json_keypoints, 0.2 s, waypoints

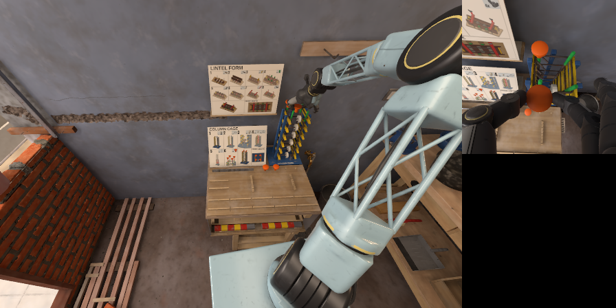R 822 -318 515, 57 -7 -82, -11 -99 1, 36, tips 0 -30 175, 30 97 176, 0 29 177, -30 95 176. Base. Camera 17 191 1079, 67 -11 -74, -16 -99 0
{"arm": {"points": [753.6, -309.5, 613.3, 824.9, -290.0, 514.7, 818.7, -345.5, 515.1], "thumb": [0.0, -30.4, 174.9], "index": [30.3, 96.8, 175.9], "middle": [0.0, 28.7, 177.4], "ring": [-30.3, 95.0, 176.2]}, "base": [0.0, 0.0, 0.000]}

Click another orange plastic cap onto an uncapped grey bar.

{"arm": {"points": [784.5, -315.7, 606.5, 855.7, -303.7, 508.6, 851.2, -344.4, 508.9], "thumb": [0.0, 1.2, 161.7], "index": [30.3, 96.4, 176.1], "middle": [0.0, -20.1, 152.5], "ring": [-30.3, 95.8, 175.7]}}
